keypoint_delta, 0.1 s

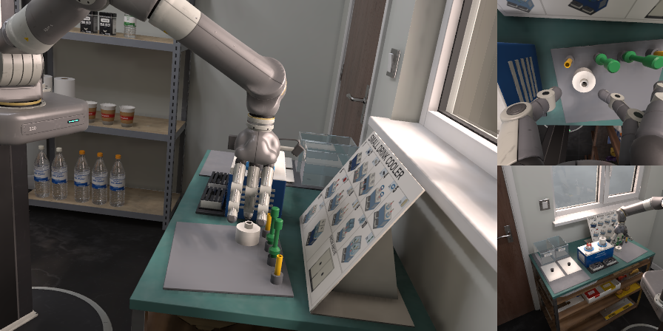R 49 409 996, -1 100 -2, -7 -2 -100, 67, tips 0 -46 176, 30 125 157, 0 44 178, -30 123 158. Base. Camera 507, 3 31 95, 99 -11 0

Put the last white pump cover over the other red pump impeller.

R501517490503500503496499495t500500500i500501500m500500500r500503497 B500500500
